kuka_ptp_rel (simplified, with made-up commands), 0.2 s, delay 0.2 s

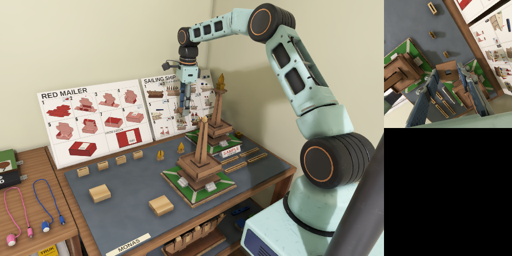R joints 14 48 17 64 -13 69 -69, 657 -57 229, 2 0 -100, 95 -33 1, 45. Torso joints 423. Base. Camera -141 525 674, 69 -55 -48, -59 -81 8

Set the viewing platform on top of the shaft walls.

PTP_REL {A1 1.86, A2 -8.13, A3 2.13, A4 8.99, A5 1.04, A6 -0.72, A7 -3.83}
GRIP(42.2)
